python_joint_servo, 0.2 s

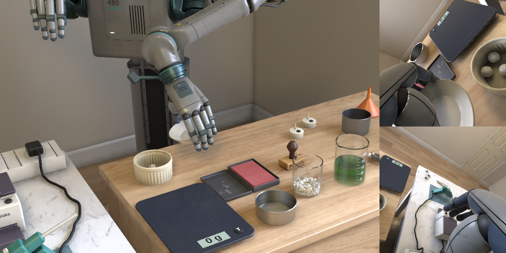R joints 152 26 57 98 102 67 -159, 517 0 334, 0 0 -100, 93 37 0, 93, tips 15 -10 122, 21 103 119, 4 105 123, -13 105 119, -28 101 98. L joints 130 57 43 121 -78 -102 130, 487 280 73, -18 9 -98, -73 -68 7, 93, tips 16 16 119, 21 -103 119, 5 -101 123, -13 -99 120, -28 -97 101. Torso joints 672. Camera 1627 625 680, -86 -26 -44, -27 96 -4
right.servo_j([2.659, 0.458, 0.987, 1.712, 1.788, 1.165, -2.781])
right.gripper.move(0.093)
right.move_thumb(0.015, -0.010, 0.122)
right.move_index(0.021, 0.103, 0.119)
right.move_middle(0.004, 0.105, 0.123)
right.move_ring(-0.013, 0.105, 0.119)
right.move_little(-0.028, 0.101, 0.098)
left.servo_j([2.272, 0.993, 0.751, 2.103, -1.358, -1.774, 2.277])
left.gripper.move(0.093)
left.move_thumb(0.016, 0.016, 0.119)
left.move_index(0.021, -0.103, 0.119)
left.move_middle(0.005, -0.101, 0.123)
left.move_ring(-0.013, -0.099, 0.120)
left.move_little(-0.028, -0.097, 0.101)
torso.move(0.672)

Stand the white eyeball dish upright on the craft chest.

left.servo_j([2.289, 1.171, 0.709, 2.238, -1.561, -1.691, 2.311])
left.gripper.move(0.089)
left.move_thumb(0.013, 0.006, 0.121)
left.move_index(0.020, -0.086, 0.123)
left.move_middle(0.005, -0.100, 0.124)
left.move_ring(-0.011, -0.095, 0.121)
